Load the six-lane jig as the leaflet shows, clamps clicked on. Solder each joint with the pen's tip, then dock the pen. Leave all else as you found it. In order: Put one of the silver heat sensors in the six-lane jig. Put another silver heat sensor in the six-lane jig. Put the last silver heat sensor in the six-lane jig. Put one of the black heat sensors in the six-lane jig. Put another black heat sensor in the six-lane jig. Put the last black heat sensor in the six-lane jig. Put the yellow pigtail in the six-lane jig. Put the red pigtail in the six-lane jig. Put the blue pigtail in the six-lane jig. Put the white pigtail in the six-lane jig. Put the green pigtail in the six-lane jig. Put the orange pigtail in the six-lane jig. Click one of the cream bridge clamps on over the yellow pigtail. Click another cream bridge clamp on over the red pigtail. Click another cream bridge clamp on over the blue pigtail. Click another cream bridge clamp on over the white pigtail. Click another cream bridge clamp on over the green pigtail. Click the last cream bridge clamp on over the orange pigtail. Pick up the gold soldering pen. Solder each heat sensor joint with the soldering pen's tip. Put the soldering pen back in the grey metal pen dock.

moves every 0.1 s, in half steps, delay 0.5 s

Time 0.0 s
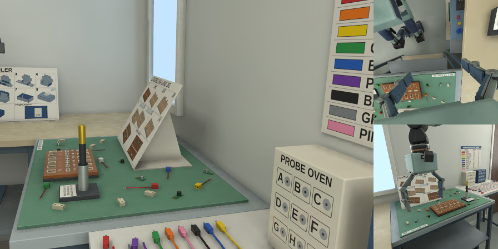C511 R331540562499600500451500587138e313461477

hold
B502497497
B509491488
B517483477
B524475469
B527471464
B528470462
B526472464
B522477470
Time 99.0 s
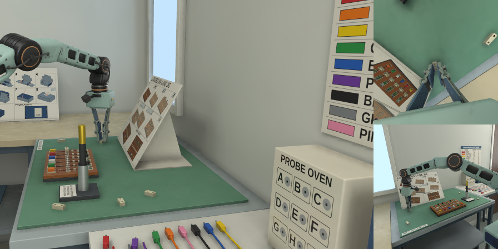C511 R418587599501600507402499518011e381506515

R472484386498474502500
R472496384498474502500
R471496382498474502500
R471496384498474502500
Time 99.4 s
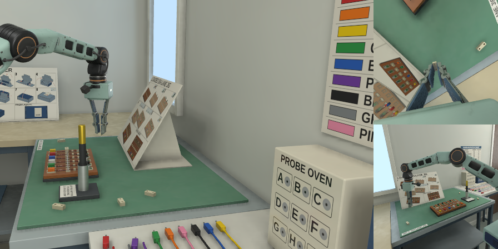C511 R417576593501600508400500510011e380500510

R472498384498476502500
R476500393498478502500
R476504405498480502500
R483514434498486502500
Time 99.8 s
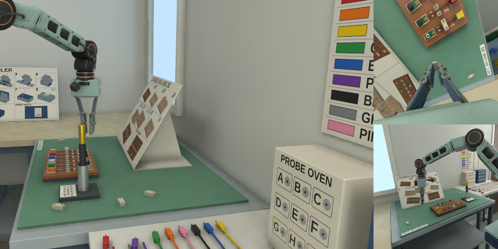C511 R411573568499600508400500490011e376479489

R490524459498492502500
R496524479
R499518494
R498512500
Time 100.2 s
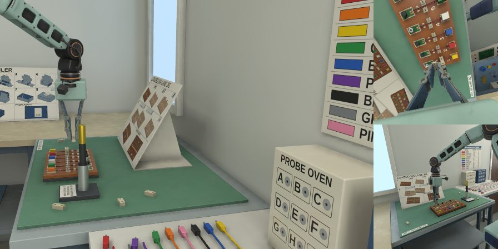C511 R406572546498600509403501475011e365468471

hold
hold
R502500500
R504502500
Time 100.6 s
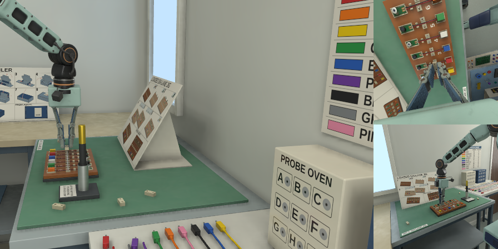C511 R404577535497600507405500468011e361465467

R502506500
R500508500
R500508500
R500506500
R500504500
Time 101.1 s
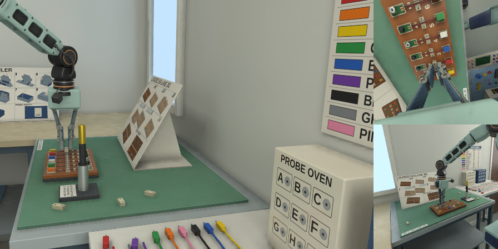C511 R404578535497600507405499468011e362466467

hold
hold
hold
hold
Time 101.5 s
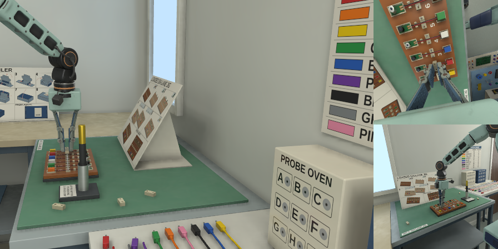C511 R404580535497600507405500468011e363466467

R500510500
R500520500
R500520500
R500520500
R500514500
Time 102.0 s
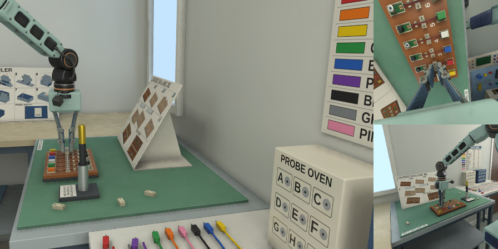C511 R404580535497600507405500468011e363466468

R500506500
R500504500
hold
hold
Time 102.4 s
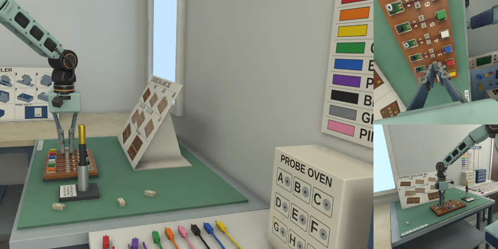C511 R404581535497600508405500468011e364466468

R500500500
hold
hold
hold
R500500500500500500512
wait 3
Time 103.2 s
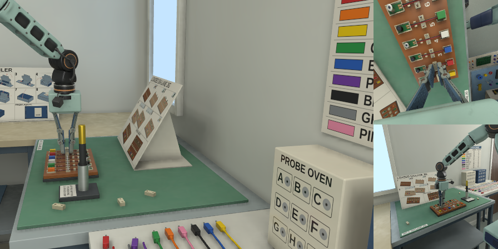C511 R404581535497600507405500468011e364466468

R500492504500504500500
R494472513498512500500
R486460535498528500500
R472470571498546502500
R461486598496560504500
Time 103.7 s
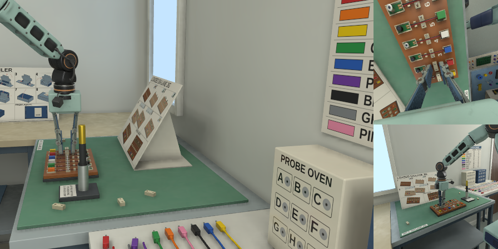C511 R404581535497600507405500468023e364466468

R456498610496566504500
R454500612496568502500
R454502612496568502500
R456502608498566502500
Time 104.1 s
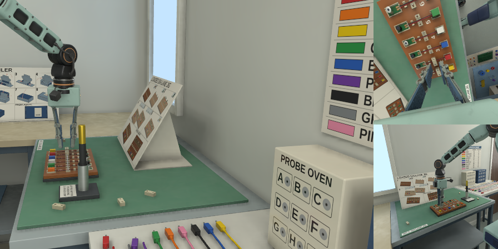C511 R403576539498600507402499479023e362466469

R456502608498566500500
R456506606498564500500
R462516592500558498500
R470526573500546498500
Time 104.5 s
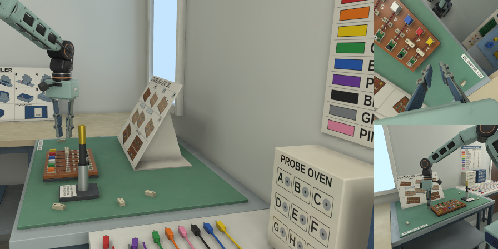C511 R393574562498600503404497527023e365471483

R481534544500526500500
R494534519502512500500
R500518504
hold
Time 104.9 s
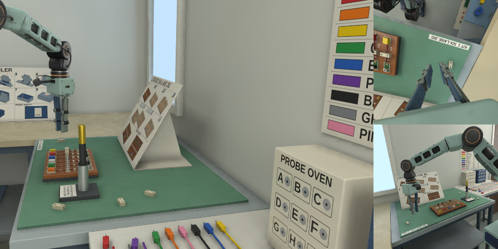C511 R383574586499600500428499569023e363482503

hold
hold
hold
hold
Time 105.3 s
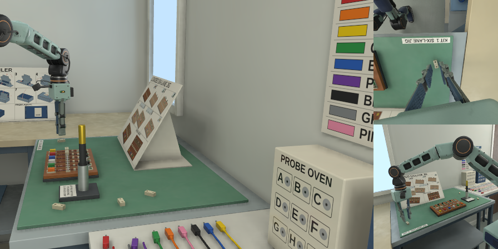C511 R378581596499600499446500584023e361490513

hold
R502500500
hold
hold
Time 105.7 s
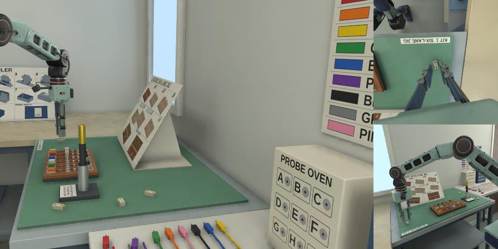C511 R378582596500600500446500584023e361490513

hold
R500510498
R500522500
R500526500
R498524500
hold
R500504500
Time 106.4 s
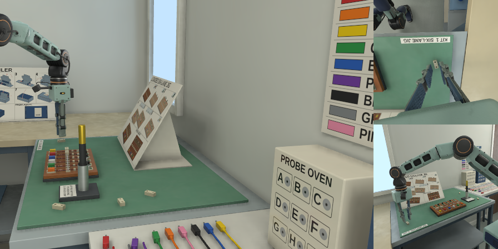C511 R378582596500600500446500584023e361490513

hold
hold
R500500500500500500476
hold
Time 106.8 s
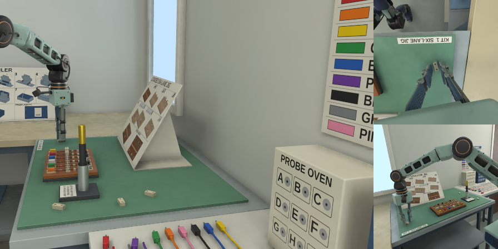C511 R378587596500600500446500584023e362491514

hold
hold
hold
hold
R502482498500494500500
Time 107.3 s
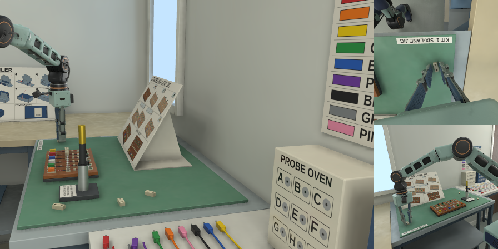C511 R378587596500600500446500584020e362491514

R503450492500486500500
R514432465500470500500
R530442425500452500500
R544462392498440502500
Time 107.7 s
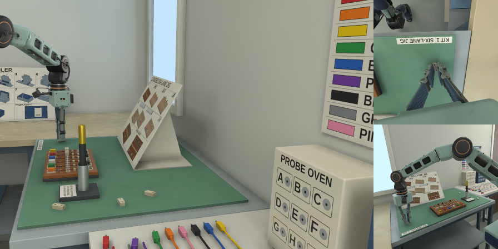C511 R378587596500600500446500584011e362491514

R548482378498436502500
R548494376498436500500
R548498376498438500500
R550498377496436500500
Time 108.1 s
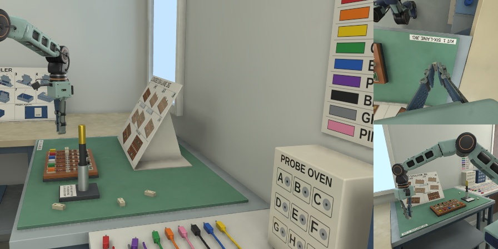C511 R380577591500600501432499574011e362487509

R550498377496436500500
R547498380498438502500
R544500388498442502500
R536510407498454500500
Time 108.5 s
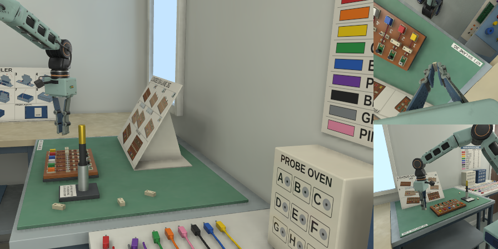C511 R391573565500600501406499534011e364473488

R523520436498472500500
R516524464498484500500
R508522485
R500516498
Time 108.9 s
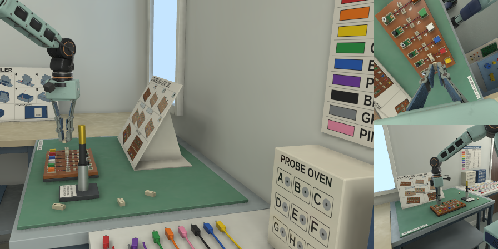C511 R403573538499600501401499487011e361466471

hold
hold
R500500500
hold
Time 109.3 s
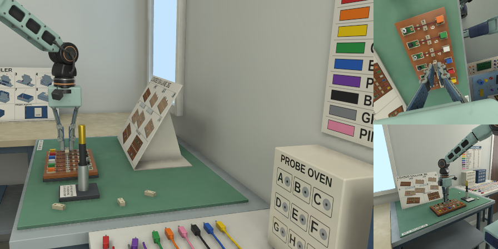C511 R408577526499600501405499468011e359464465

hold
R502502502500500498500
R502506502
R500508500
R500508500
R500508500
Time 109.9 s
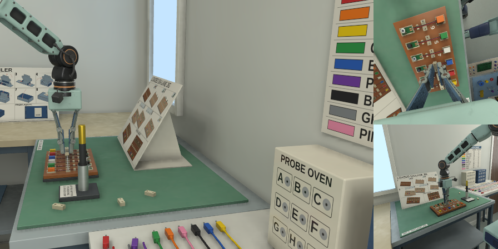C511 R407578526499600500405499468011e360465466

hold
R500502500
hold
hold
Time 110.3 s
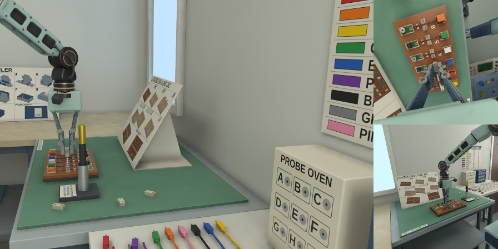C511 R407579526500600501405500468011e361465466

R500510500
R500520500
R500518500
R502518500
R502512500
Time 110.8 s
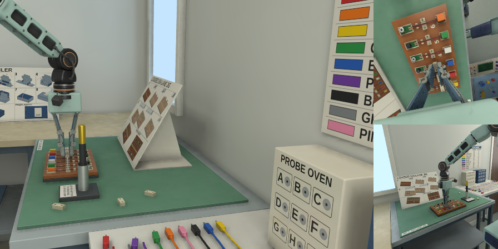C511 R407580526500600501405500468011e361465466

R500504500
hold
hold
R500500500500500500500
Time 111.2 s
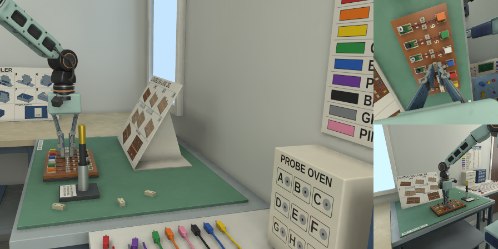C511 R407581526500600500405500468011e362465467

hold
hold
hold
R500500500500500500512
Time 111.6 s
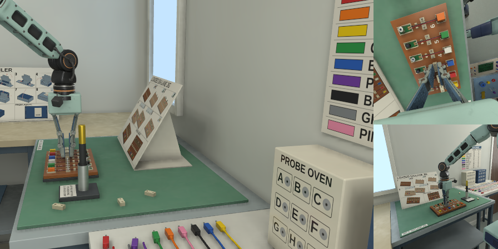C511 R407581526500600500405500468011e361465467

hold
hold
hold
R500498498
R501480488502494500500
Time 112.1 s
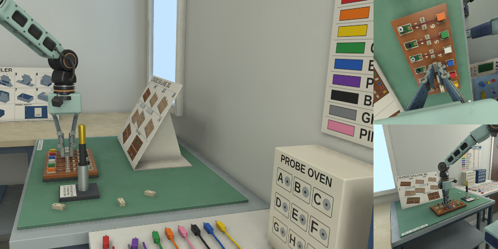C511 R407581526500600500405500468011e362465467

R503460472504488500500
R507460436504476498500
R513476399504466496500
R515488379502462498500
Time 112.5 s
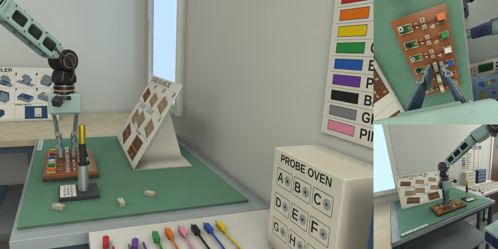C511 R407581526500600500405500468023e362465467

R514494375500460498500
R514498375500460498500
R514500377498460498500
R518500377496458500500
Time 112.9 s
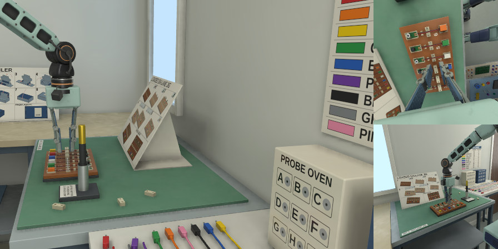C511 R408575519500600502409501458023e354463461

R524500378494458499500
R531502379494460499500
R539504382494460501500
R548512397494462501500
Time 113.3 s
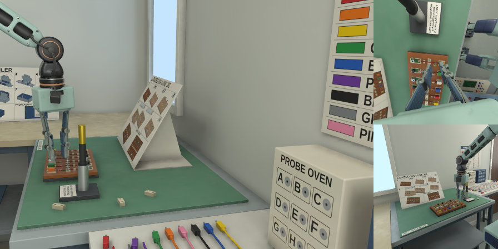C511 R412573492502600506425505434023e342460455

R555522418494466501500
R542534448494476499500
R523544474496488500500
R507532493
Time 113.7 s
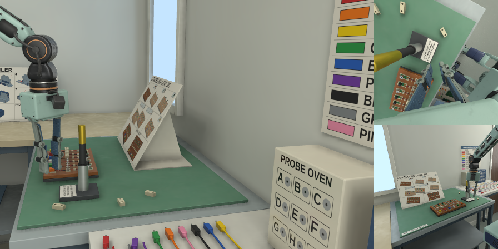C511 R417573465501600505449505414023e341460452

R504512498498498498500
hold
R500500502
hold
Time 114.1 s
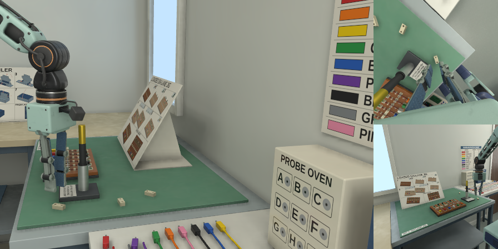C511 R427577448499600502470502405023e353462449

R500508500
R500518500
R500522502
R500522502
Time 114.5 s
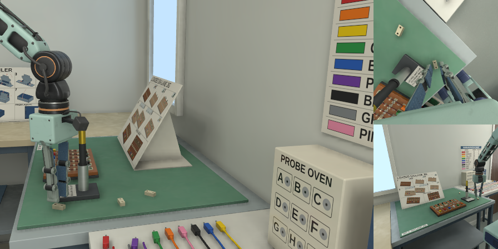C511 R429582446500600501473501404023e356463449

R500514502
R500506500
R500500500
hold
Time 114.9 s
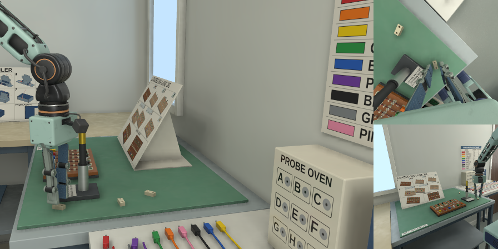C511 R429584446500600501473501404023e357463449

R500500500500500502476
hold
hold
hold
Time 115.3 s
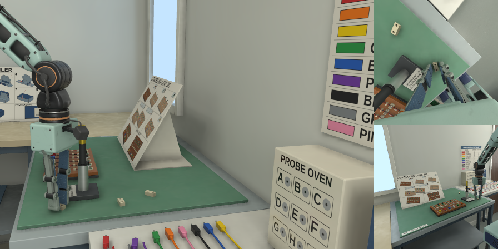C511 R429587446500600501473501404023e359463449

hold
hold
R500498500
R498472502500504498500
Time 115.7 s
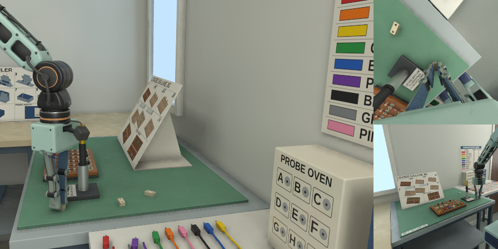C511 R429587446499600501473500404011e360463449

R495440508502508496500
R476434538505520494500
R453450575507538495500
R448474605506546497500
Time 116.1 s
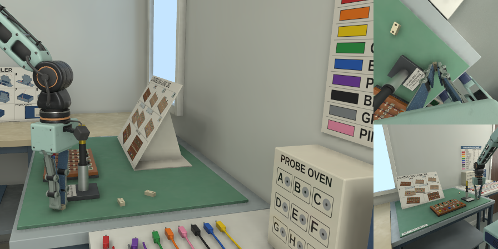C511 R429587446499600501473500404011e360463449

R457494620508548497500
R470506625508548499500
R480508629508548501500
R483508633506550503500
